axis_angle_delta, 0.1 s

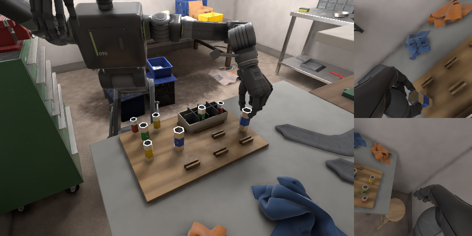R 437 -15 337, 0 0 -100, 100 0 0, 96, tips 15 -12 123, 21 106 124, 4 106 125, -13 107 122, -28 104 102. L 519 480 91, 0 -1 -100, -95 -32 0, 13, tips 15 -27 124, 15 -65 126, 6 -44 70, -10 -40 62, -21 -39 56. Camera 1013 225 467, -79 5 -61, 8 100 -2

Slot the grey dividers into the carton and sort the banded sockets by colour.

right position: 0.0 0.0 0.0; rotation: 0.78 -0.62 -0.08 0.1
left position: -0.1 -0.7 3.9; rotation: 0.18 -0.94 0.27 0.1; gripper: 0.0; thumb: 0.1 -1.2 -0.3; index: 0.1 1.2 -0.3; middle: 0.0 0.0 -0.3; ring: 0.0 0.0 -0.3; little: 0.1 -0.1 -0.2
